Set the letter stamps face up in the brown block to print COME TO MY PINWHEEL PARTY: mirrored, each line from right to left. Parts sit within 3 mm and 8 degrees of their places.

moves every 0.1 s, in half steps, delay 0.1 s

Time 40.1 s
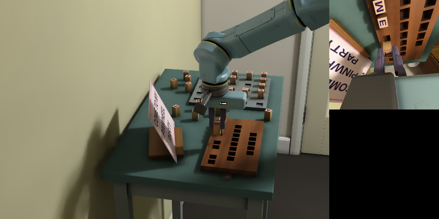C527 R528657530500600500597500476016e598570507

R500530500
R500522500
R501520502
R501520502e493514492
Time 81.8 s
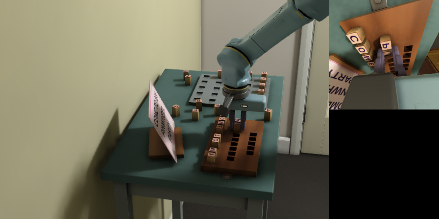C527 R543667544499600500597501476016e600564515

hold
hold
R500498500500500500511
hold
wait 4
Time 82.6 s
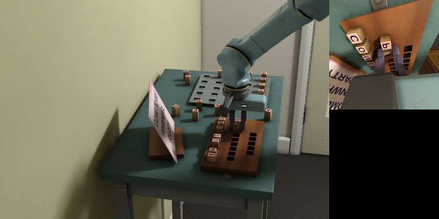C527 R543667544499600501597501476021e600564515

hold
hold
R498494501
R497484502
R494474510500498500500
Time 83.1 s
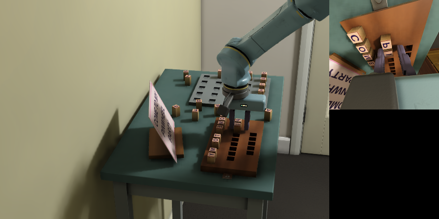C527 R543666544499600501597501476027e600564515

R492470521500492500500
R487476540500482500500
R477488560500474500500
R471498580500464500500
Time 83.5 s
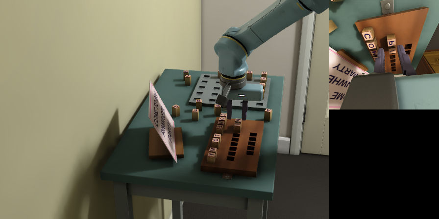C527 R541660549499600501598501483027e601562519

R471502592500456500500e467514566
R469500597500448500500
R466500599500440500500
R468500598500438500500
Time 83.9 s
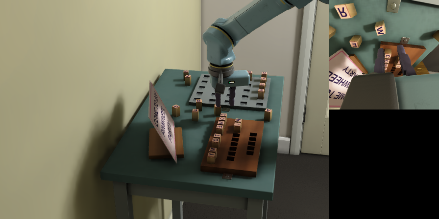C527 R534660568500600500599500515027e594564533

R469500600500436500500
R470500599501436502500
R470500599501436502500
R470502602500434500500
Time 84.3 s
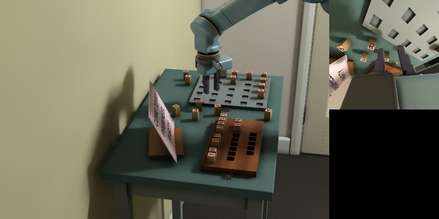C527 R528660587500600500585500553027e589569552

R470500602500434500500
R470500602501436502500
R470500602501442502500
R471502596500450500500
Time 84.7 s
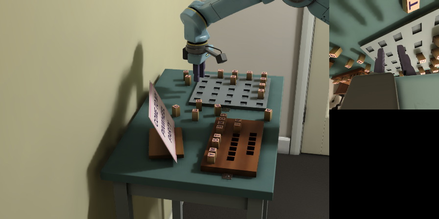C527 R521660612500600500544500590027e585578572

R473502591500458500500
R478502576500466500500
R484504559501476502500
R488506535501486502500
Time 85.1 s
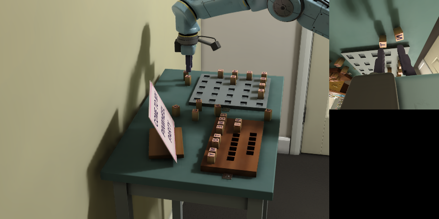C527 R516660630501600500515500599027e583593588

R495508515500494500500
R499508505500498500500
R498504501
hold
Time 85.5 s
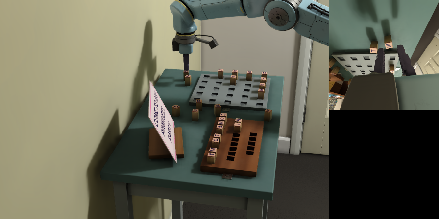C527 R515662637500600500506500600027e582599592

hold
hold
R500512500500498500500
R500524500500496500500
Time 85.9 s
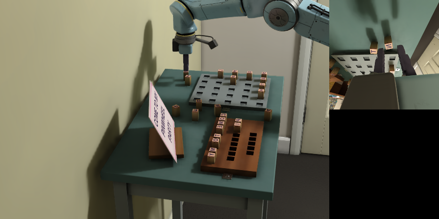C527 R514662637500600501506499600027e582600592

R501528502
R501522502500500500484
R499514503500500500500
R499506503
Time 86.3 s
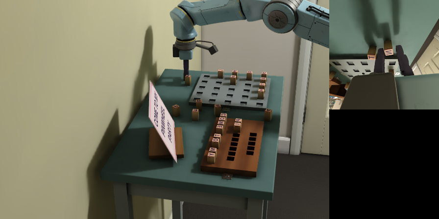C527 R515668637500600500504500600020e582601592

hold
hold
R501480502
R500460500500500500490
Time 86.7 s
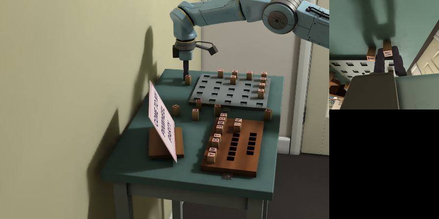C527 R514668637500600500504500600016e581602592

R501456497
R502466492500504500500
R505468481500508500500
R509468464500514500500
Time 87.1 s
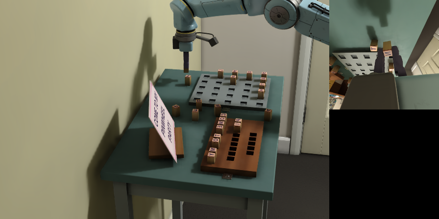C527 R515659636500600500506500600016e583598592

R514478445500522500500
R519492430500530500500
R523498414500536500500
R524500404500544500500e509436418
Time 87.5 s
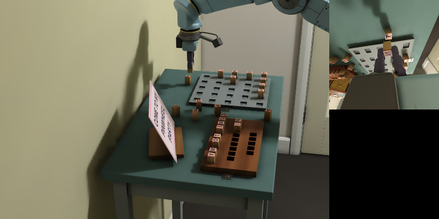C527 R518656623500600501524500597016e585585583

R527500400500550500500
R525500401500554500500
R526498403499558498500
R526500399499560498500
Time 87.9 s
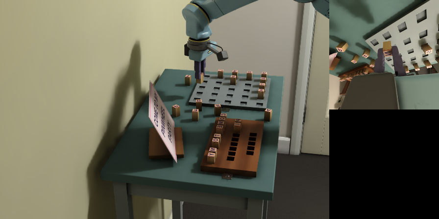C527 R524655602499600501559500581016e588572565

R525500401500558500500
R526500403500558500500
R528500402500558500500
R528500402500560500500
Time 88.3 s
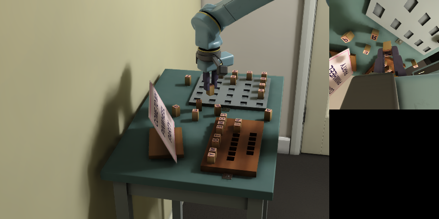C527 R529655580499600501588500547016e592565547

R527498405500558500500
R527500405499556498500
R529500404497550499500
R530500405498544501500e532492425
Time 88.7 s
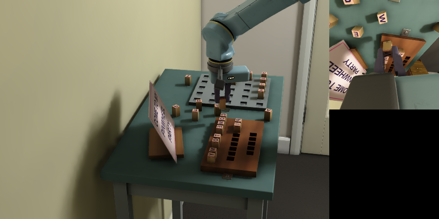C527 R535655559499600501600501506016e597561530

R526500419500536500500
R519502430500530500500
R516504449500522500500
R512504465500514500500
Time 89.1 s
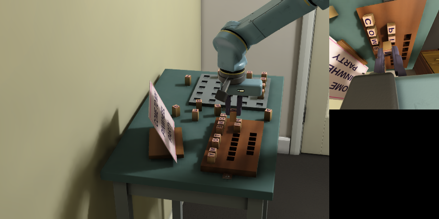C527 R540655542499600501598501480016e604560516

R505508481500508500500
R502510492
hold
hold
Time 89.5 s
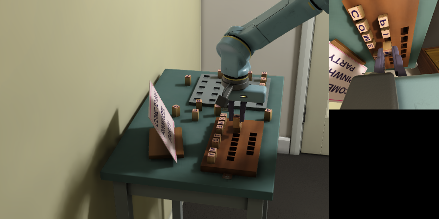C527 R541657538499600502597502476016e605560512

hold
R500516500
R502530499
R500530500
R501522502500502500500
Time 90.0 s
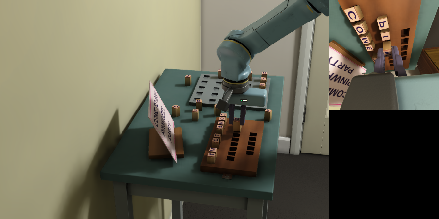C527 R541659538499600501597501476016e604562512

R500518500
R500520500
R500528500
R500536500
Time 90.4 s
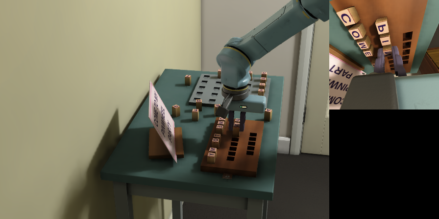C527 R541664538499600501597502475016e602564512

R500518500
R500502500
R500500500
R501498502
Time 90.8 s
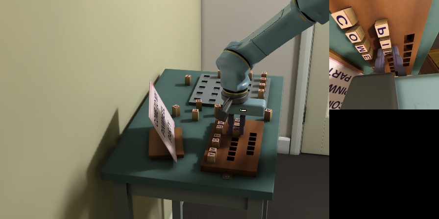C527 R541666538499600501597501475016e601565512

hold
hold
R500498500500500500511
hold
hold
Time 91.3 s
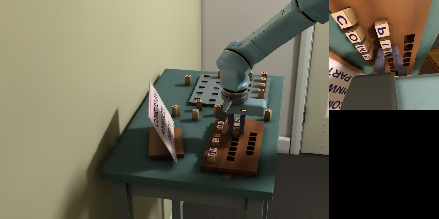C527 R541666538499600501597502475017e601565512

hold
R499494503
R498484504500498500500
R494476513500496500500
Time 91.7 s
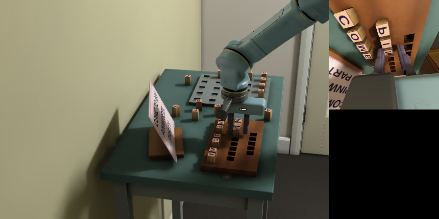C527 R541665539499600501597501475027e601565512

R490472527500492500500
R487476545500488500500
R484488563500482500500
R479498578499476498500
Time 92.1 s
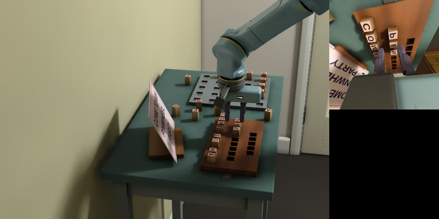C527 R539660546499600501598501482027e601562516

R476500589499472498500
R478500592500472500500
R481500581500476500500
R484502563500480500500
